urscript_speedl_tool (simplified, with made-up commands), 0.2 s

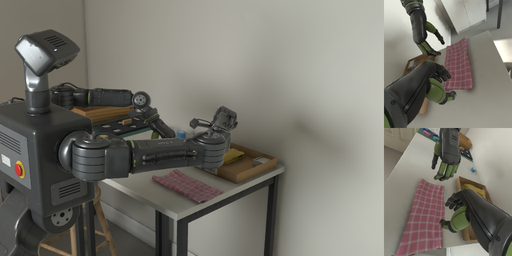R 42 659 1610, -11 99 -7, -39 2 92, 39, tips 15 20 124, 21 74 125, 4 74 126, -13 74 121, -27 76 109. L -99 667 1692, -5 100 -4, -92 -3 39, 38, tips 15 -20 125, 21 -73 126, 4 -73 125, -13 -74 122, -28 -76 109. Base. Camera 753, 1 31 95, 100 -2 0

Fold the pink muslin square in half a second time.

right: speedl(in_tool([0.021, 0.115, -0.022, -0.02, -0.04, -0.40]), a=5)
right: rq_move(151)
right: set_thumb([0.000, 0.000, 0.000])
right: set_index([0.000, 0.000, 0.000])
right: set_middle([0.000, 0.000, 0.000])
right: set_ring([0.000, 0.000, 0.000])
right: set_little([0.000, 0.000, 0.000])
left: speedl(in_tool([0.036, 0.030, -0.015, 0.08, -0.03, 0.40]), a=5)
left: rq_move(155)
left: set_thumb([0.000, 0.000, 0.000])
left: set_index([0.000, 0.000, 0.000])
left: set_middle([0.000, 0.000, 0.000])
left: set_ring([0.000, 0.000, 0.000])
left: set_little([0.000, 0.000, 0.000])
set_base([0.000, 0.000, 0.00])
